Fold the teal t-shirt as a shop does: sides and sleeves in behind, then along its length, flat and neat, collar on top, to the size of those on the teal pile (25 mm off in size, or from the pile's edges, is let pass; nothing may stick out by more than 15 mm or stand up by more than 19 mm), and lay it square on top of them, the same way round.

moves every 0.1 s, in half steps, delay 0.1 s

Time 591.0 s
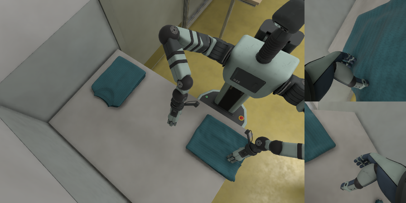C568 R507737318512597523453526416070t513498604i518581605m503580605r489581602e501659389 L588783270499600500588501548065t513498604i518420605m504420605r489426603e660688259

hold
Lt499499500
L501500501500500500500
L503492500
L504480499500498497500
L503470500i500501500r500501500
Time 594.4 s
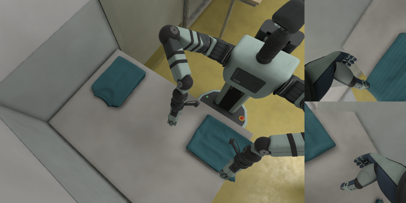C568 R508738318513597523452526416070t513498604i518581605m503580605r489581602e503659390 L564745252507600507570490571070t512502604i518420605m504420605r489419603e638658269

B483537472
B479545467
B477550463
B475555459
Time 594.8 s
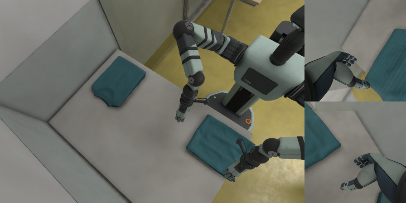C568 R521737323514597522446526420070t513498604i518581605m503580605r489581602e521659395 L571745252507600506575490565070t512502604i518420605m504420605r489419603e646658263

B474559456
B473560455
B473560455
B474559456
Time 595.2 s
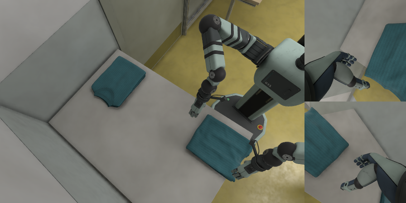C568 R541737328517597519436526428070t513498604i518581605m503580605r489581602e551659399 L582745251508600505583490554070t512502604i518420605m504420605r489419603e657658253

B475556459
B477551463
B480545467
B483537472
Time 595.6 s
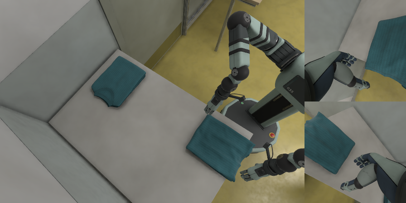C568 R561737330519597517427526437070t513498604i518581605m503580605r489581602e580659399 L593745249508600504590490543070t512502604i518420605m504420605r489419603e666658241

B486529478
B491520485
B495511492
B498505495
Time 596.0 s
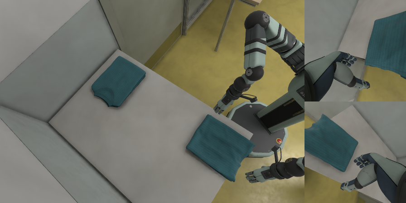C568 R573737329520597516423526442070t513498604i518581605m503580605r489581602e596659398 L598745246509600504592491537070t512502604i518420605m504420605r489419603e671658234

B499509490
B498519481
B497529470
B496538461
